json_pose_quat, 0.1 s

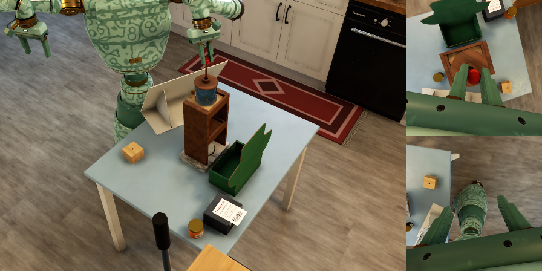R 377 -367 541, -1 0 -100, -48 -88 1, 72. L 554 238 527, 36 6 -93, 19 -98 1, 20. Base. Camera 1754 -96 1402, -67 18 -72, 25 97 1
{"right": {"position": [0.377, -0.367, 0.541], "rotation": [0.001, 0.969, -0.248, -0.007], "gripper": 0.072}, "left": {"position": [0.554, 0.238, 0.527], "rotation": [0.010, -0.978, -0.094, -0.185], "gripper": 0.020}, "base": [0.000, 0.000, 0.000]}

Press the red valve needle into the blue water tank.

{"right": {"position": [0.377, -0.368, 0.541]}, "left": {"position": [0.555, 0.238, 0.498], "rotation": [0.013, -0.977, -0.094, -0.190], "gripper": 0.000}}
